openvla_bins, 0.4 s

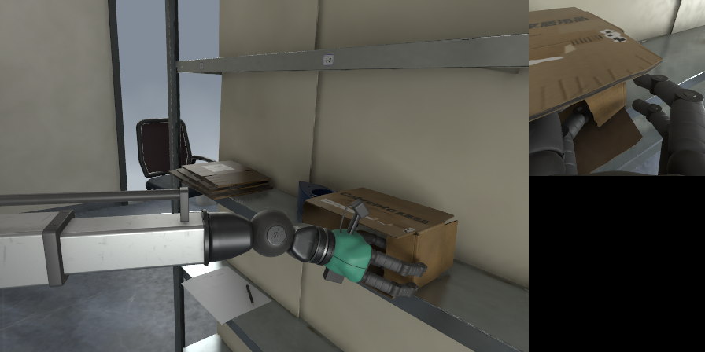R 240 157 590, 94 28 21, 14 25 -96, 40, tips 18 -29 146, 18 27 146, -18 27 146, -18 -27 146. Camera 1242, 4 -97 -25

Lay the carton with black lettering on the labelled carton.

138 128 129 129 118 125 59 128 132 127 128 123 127 128 123 127 128 133 127
